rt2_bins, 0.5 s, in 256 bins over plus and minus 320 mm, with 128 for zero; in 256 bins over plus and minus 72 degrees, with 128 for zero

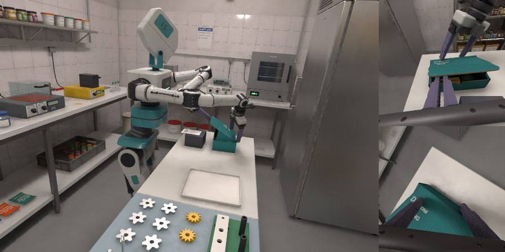R 598 -22 80, -1 41 -91, 41 -83 -38, 105. L 442 28 137, 82 2 -57, 5 -100 3, 8. Base. Camera 534 -1377 566, -15 93 -33, 98 19 7

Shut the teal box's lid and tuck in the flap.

0 128 128 128 128 128 128 45 124 104 146 130 156 126 255 128 128 128
